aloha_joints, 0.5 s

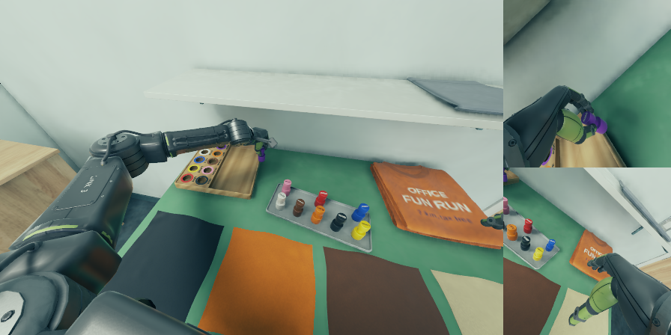R joints 30 126 -20 133 102 -47 35, 343 -359 223, 0 0 -100, 100 0 0, 96, tips 15 -12 123, 21 106 124, 4 106 125, -13 107 122, -28 104 102. L joints 85 39 -90 88 43 -49 58, 660 163 99, 28 -4 -96, -95 13 -29, 20, tips 15 -28 124, 24 -61 125, 6 -63 125, -10 -43 56, -22 -42 51. Torso joints 339. Base. Head 18 42. Camera 101 25 514, 71 23 -67, 31 -95 0
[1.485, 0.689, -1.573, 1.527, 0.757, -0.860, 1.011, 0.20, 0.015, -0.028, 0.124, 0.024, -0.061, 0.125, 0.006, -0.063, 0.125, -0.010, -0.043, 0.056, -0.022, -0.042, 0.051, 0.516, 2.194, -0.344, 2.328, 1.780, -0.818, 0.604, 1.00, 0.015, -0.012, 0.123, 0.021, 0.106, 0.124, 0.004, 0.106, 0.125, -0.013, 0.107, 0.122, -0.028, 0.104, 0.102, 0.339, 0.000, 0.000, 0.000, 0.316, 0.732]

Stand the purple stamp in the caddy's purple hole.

[1.484, 0.773, -1.553, 1.399, 0.848, -0.824, 0.902, 0.05, 0.015, -0.043, 0.120, 0.023, -0.055, 0.123, 0.006, -0.055, 0.122, -0.010, -0.043, 0.056, -0.021, -0.041, 0.051, 0.518, 2.195, -0.340, 2.325, 1.786, -0.823, 0.601, 1.00, 0.015, -0.012, 0.123, 0.021, 0.106, 0.124, 0.004, 0.106, 0.125, -0.013, 0.107, 0.122, -0.028, 0.104, 0.102, 0.337, 0.000, 0.000, 0.000, 0.315, 0.732]
